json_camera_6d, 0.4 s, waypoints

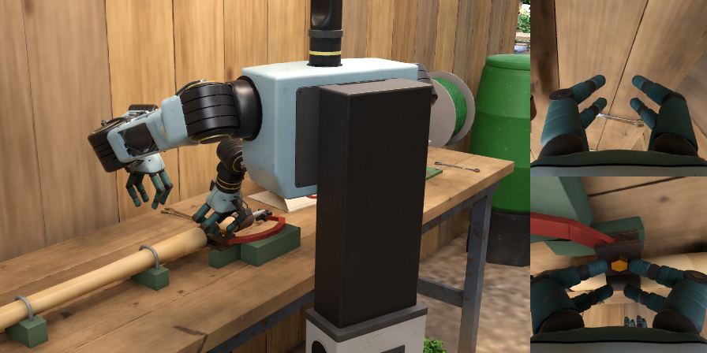R -116 134 1614, -22 82 52, -75 20 -63, 23, tips 19 -20 109, 19 19 108, -19 14 107, -19 -15 107. L -299 62 1731, 2 95 30, -91 -11 39, 34, tips 19 25 131, 19 -25 131, -19 -25 131, -19 25 131. Base. Camera 681, 0 -96 -30
{"right": {"position": [-0.116, 0.134, 1.614], "rotation": [0.621, 0.530, -0.577, -0.753, 0.199, -0.628], "gripper": 0.023, "thumb": [0.019, -0.020, 0.109], "index": [0.019, 0.019, 0.108], "middle": [-0.019, 0.014, 0.107], "ring": [-0.019, -0.015, 0.107]}, "left": {"position": [-0.299, 0.062, 1.731], "rotation": [-0.406, 0.283, -0.869, -0.914, -0.106, 0.392], "gripper": 0.034, "thumb": [0.019, 0.025, 0.131], "index": [0.019, -0.025, 0.131], "middle": [-0.019, -0.025, 0.131], "ring": [-0.019, 0.025, 0.131]}, "base": [0.000, 0.000, 0.000]}

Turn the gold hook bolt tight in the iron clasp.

{"right": {"position": [-0.115, 0.134, 1.615], "rotation": [0.625, 0.531, -0.571, -0.748, 0.200, -0.632], "gripper": 0.023, "thumb": [0.019, -0.018, 0.109], "index": [0.019, 0.018, 0.108], "middle": [-0.019, 0.017, 0.109], "ring": [-0.019, -0.017, 0.109]}, "left": {"position": [-0.299, 0.062, 1.731], "rotation": [-0.406, 0.283, -0.869, -0.914, -0.107, 0.392], "gripper": 0.034, "thumb": [0.019, 0.026, 0.131], "index": [0.019, -0.026, 0.131], "middle": [-0.019, -0.025, 0.131], "ring": [-0.019, 0.025, 0.131]}, "base": [0.000, 0.000, 0.000]}
